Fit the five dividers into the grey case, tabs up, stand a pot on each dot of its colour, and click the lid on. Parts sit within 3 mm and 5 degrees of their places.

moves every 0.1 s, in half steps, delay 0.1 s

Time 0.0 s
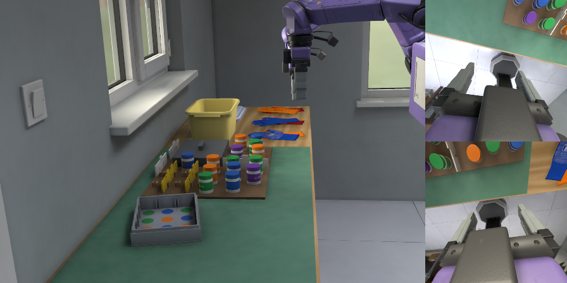C516 R567594700500600500511500599094e643507713 L556573603500600500511500599094e626517558

hold
B500500504
B500500514
B500500528
L500500496 B500500542
R499498494 B500500554
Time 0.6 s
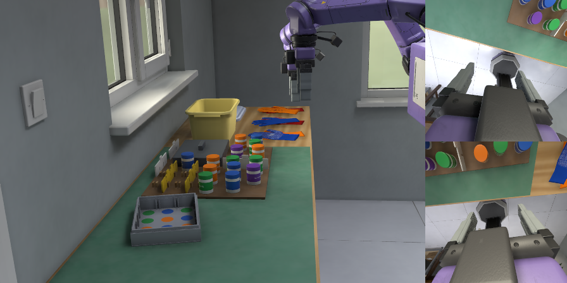C516 R564594693500600500506500600094e641507711 L558573597500600500506500600094e630517556

L502500495 B500500564
B500500572
R501500497 B500500576
L502500499 B500500578
L502500499 B500500577
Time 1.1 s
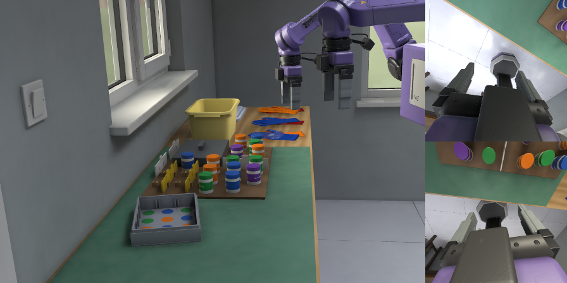C516 R557594661500600500482500598094e627507698 L575573565500600500482500598094e653517544

B500500574
B500500568
B500500559
B500500548
R500500504 L499498503 B500500536
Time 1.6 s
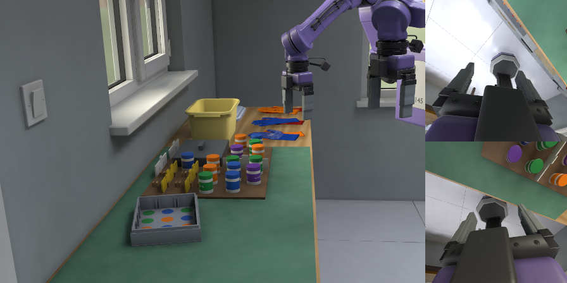C516 R558594628500600500458500591094e617507680 L598573540500600500458500591094e680517538

L497498504 B500500522
R498500505 B502500508
L495500504 B510500500
B525500498
B540500499
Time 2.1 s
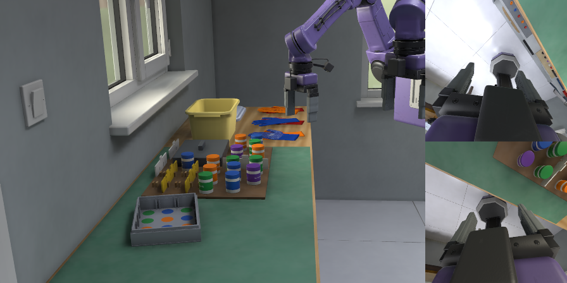C516 R558593620499600500453500589094e613507675 L603572535500600500454500589094e687517537

B552500500
B558500500
B560500499
B557500499
B548500499
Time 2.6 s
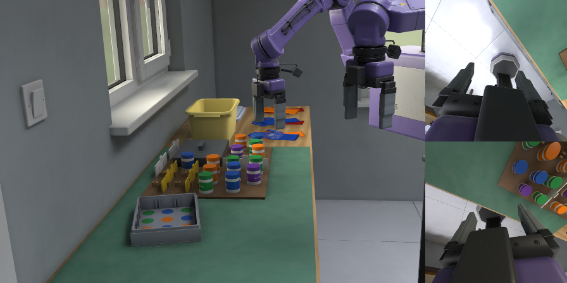C516 R532594607500600500454500589094e590507663 L576573521500600500454500589094e663517525

B536500500
B520500500
B507500499
B500500494
B499500486
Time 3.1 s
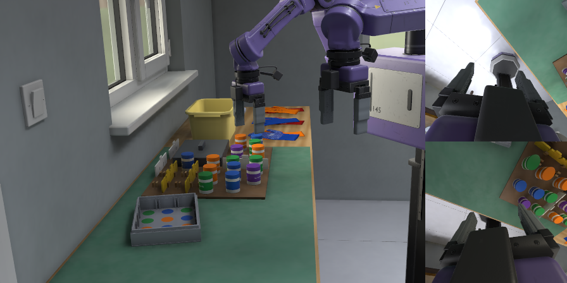C516 R520594601500600500454500589094e576507655 L564573515500600500454500589094e649517518

B499500478
R494504501 B500500470
L494502501 B500500464
R500500504 B500500457
B500500451
